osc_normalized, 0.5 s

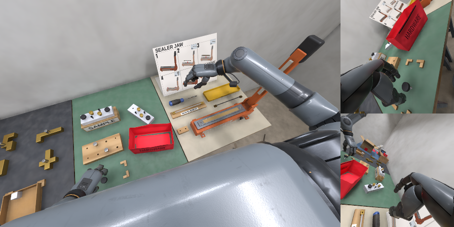R 504 -240 235, 15 37 -92, 36 84 40, 24, tips 16 19 123, 26 73 125, 6 44 75, -13 40 67. L 228 272 73, 9 19 -98, -88 47 1, 44, tips 17 -17 124, 26 -77 125, 6 -77 125, -13 -40 66. Base. Camera 115 -18 716, 47 -14 -87, -28 -96 0

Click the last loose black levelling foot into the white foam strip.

[0.000, 0.000, 0.000, 0.000, 0.000, 0.000, 0.52, 0.000, 0.000, 0.000, 0.000, 0.000, 0.000, 0.000, 0.000, 0.000, 0.000, 0.000, 0.000, -0.001, 0.001, -0.016, 0.000, 0.000, 0.000, 0.08, 0.000, 0.000, 0.000, 0.000, 0.000, 0.000, 0.000, 0.000, 0.000, 0.000, 0.000, 0.000, 0.000, 0.000, 0.000]
